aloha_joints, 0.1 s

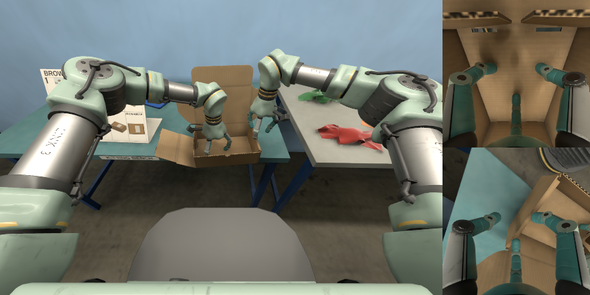R joints 99 28 -96 82 -117 108 104, 564 -151 95, 0 0 -100, -9 100 0, 59, tips 0 -38 147, 33 18 146, -33 18 146. L joints 103 10 -117 82 -95 80 77, 533 28 17, -1 0 -100, 82 57 -1, 74, tips 0 45 146, 39 -23 146, -39 -22 146. Torso joints 256. Base. Head 0 47. Camera 102 0 491, 68 0 -73, 0 -100 0
[1.802, 0.175, -2.048, 1.434, -1.657, 1.399, 1.350, 0.52, 0.000, 0.045, 0.146, 0.039, -0.023, 0.146, -0.039, -0.022, 0.146, 1.728, 0.480, -1.673, 1.430, -2.035, 1.893, 1.817, 0.42, 0.000, -0.038, 0.147, 0.033, 0.018, 0.146, -0.033, 0.018, 0.146, 0.256, 0.000, 0.000, 0.000, 0.002, 0.823]

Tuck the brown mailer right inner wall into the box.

[1.784, 0.168, -2.057, 1.423, -1.665, 1.387, 1.358, 0.55, 0.000, 0.045, 0.147, 0.036, -0.024, 0.147, -0.047, -0.023, 0.148, 1.702, 0.475, -1.682, 1.422, -2.048, 1.874, 1.823, 0.42, 0.000, -0.037, 0.147, 0.032, 0.019, 0.147, -0.033, 0.019, 0.147, 0.255, 0.000, 0.000, 0.000, 0.002, 0.823]
